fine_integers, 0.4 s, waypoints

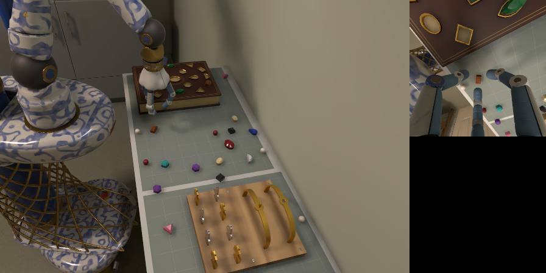R 370 82 76, 0 1 -100, 79 -61 0, 38, tips 0 -27 147, 24 13 146, -23 14 147. Base. Camera 545 -653 711, -1 70 -72, 99 8 7
36952,8188,7595,-28122,-13913,-93,3833,0,-2710,14666,2365,1343,14630,-2344,1382,14674,0,0,0

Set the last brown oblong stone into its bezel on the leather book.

36612,3837,4260,-28774,-12698,-49,3799,0,-2685,14661,2379,1344,14625,-2314,1316,14673,2,13,0
